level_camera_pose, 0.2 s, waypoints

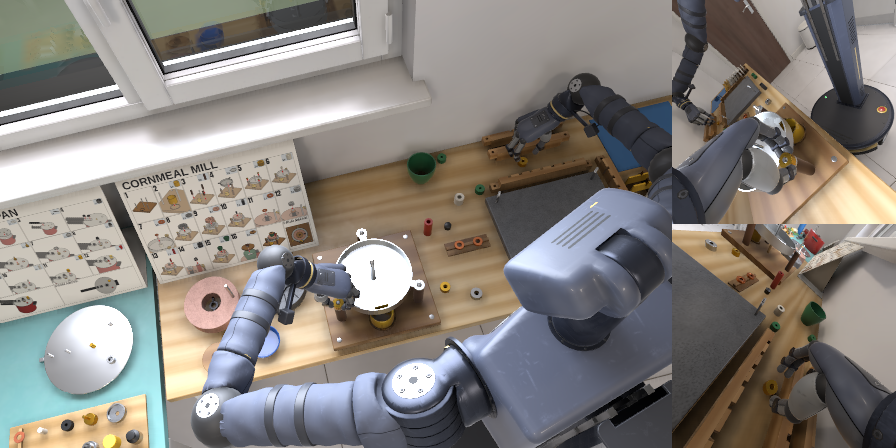R 389 1259 873, 0 100 0, -97 0 -23, 36, tips 15 22 124, 24 73 125, 7 72 125, -10 40 66, -22 39 59. L -104 1187 445, 0 100 1, -100 0 -1, 16, tips 17 -32 124, 24 -61 125, 6 -63 125, -11 -43 56, -22 -42 51. Base. Camera 1307, -8 88 48, 100 9 0
R597815468500600500403500477036t500500500i500500500m500500500r500500500l500500500 L474797361500600501400500499016t500500500i500500500m500500500r500500500l500500500 B500500500

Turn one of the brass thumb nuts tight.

L474797362500600500410500544001t499475490i497513495m499515494r500499500l501500501
